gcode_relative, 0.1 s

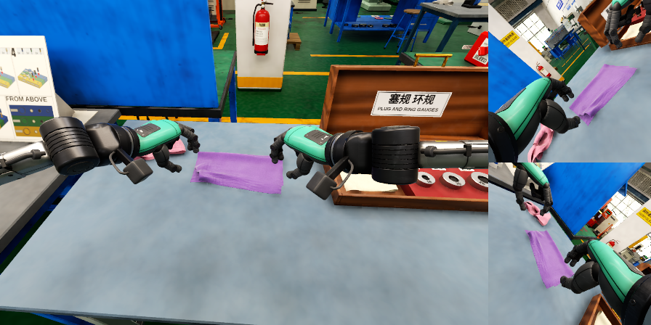R 487 -55 110, 28 21 -94, 73 59 35, 29, tips 15 25 124, 24 68 125, 6 69 125, -10 40 66, -21 40 59. L 500 171 109, 31 -17 -93, -82 45 -36, 42, tips 15 -19 124, 24 -76 125, 7 -76 125, -10 -40 66, -21 -39 60. Base. Head 4 36. Camera 149 6 442, 72 6 -70, 7 -100 -1

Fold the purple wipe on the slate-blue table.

T1 G91 G1 X1.2 Y1.4 Z-3.7 A-0.8 B0.8 C2.9 S29.1
T2 G91 G1 X2.8 Y-1.7 Z-4.1 A0.6 B1.1 C1.0 S45.1
